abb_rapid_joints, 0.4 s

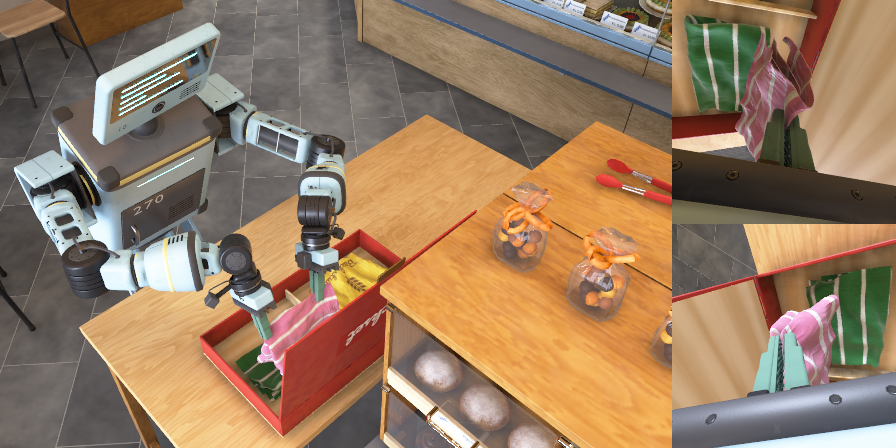R joints 123 16 -94 74 -102 81 150, 649 -80 235, 38 -3 -92, -92 1 -38, 4. L joints 107 24 -70 78 76 -79 -42, 648 78 235, 34 -31 -89, 93 -2 36, 3. Torso joints 433. Base. Camera 1431 -554 1433, -54 48 -69, 68 73 -2
T_ROB_R: MoveAbsJ [122.6,16.4,-93.7,74.3,-101.6,80.9,150.1], vmax, fine, tool0;
T_ROB_R: g_MoveTo 3.9;
T_ROB_L: MoveAbsJ [107.3,23.6,-70.1,77.9,76.0,-78.6,-42.5], vmax, fine, tool0;
T_ROB_L: g_MoveTo 3.1;
Set_torso [433.0];
Set_base [0.0,0.0,0.0];

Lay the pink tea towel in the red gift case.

T_ROB_R: MoveAbsJ [119.7,14.8,-95.3,70.0,-107.0,74.8,149.4], vmax, fine, tool0;
T_ROB_R: g_MoveTo 3.4;
T_ROB_L: MoveAbsJ [104.8,22.0,-71.0,73.5,71.3,-72.0,-45.9], vmax, fine, tool0;
T_ROB_L: g_MoveTo 2.3;
Set_base [-0.1,0.0,0.0];
